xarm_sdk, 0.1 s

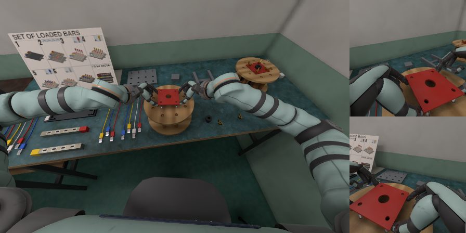R 483 1 133, -8 63 -77, 99 12 0, 34, tips 12 7 104, 13 72 106, 5 37 60. L 470 98 135, 8 -64 -76, -99 -12 0, 35, tips 11 -6 104, 12 -72 105, 6 -37 61. Base. Head 3 49. Camera 140 5 498, 55 3 -83, 5 -100 -1
right.set_servo_cartesian([482.6, 1.0, 132.6, -179.9, -39.8, 96.7])
right.set_gripper_position(361)
right.move_thumb(11.9, 7.3, 104.4)
right.move_index(12.8, 71.6, 105.7)
right.move_middle(5.3, 36.7, 60.2)
left.set_servo_cartesian([470.0, 98.4, 135.1, -179.8, -40.2, -83.4])
left.set_gripper_position(371)
left.move_thumb(11.5, -6.5, 104.2)
left.move_index(12.3, -71.9, 105.4)
left.move_middle(5.5, -36.7, 60.7)
base.move(0.0, 0.0, 0.0)
head.move(3.0, 48.6)

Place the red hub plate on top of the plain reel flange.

right.set_servo_cartesian([482.4, 1.1, 129.8, -180.0, -39.7, 96.7])
right.set_gripper_position(374)
right.move_thumb(12.8, 6.6, 104.4)
right.move_index(12.8, 72.0, 105.7)
right.move_middle(5.3, 36.7, 60.6)
left.set_servo_cartesian([469.8, 98.5, 132.2, -179.8, -40.2, -83.5])
left.set_gripper_position(367)
left.move_thumb(12.4, -6.4, 104.2)
left.move_index(12.7, -71.4, 105.3)
left.move_middle(5.5, -36.7, 60.8)
base.move(0.0, 0.1, 0.0)
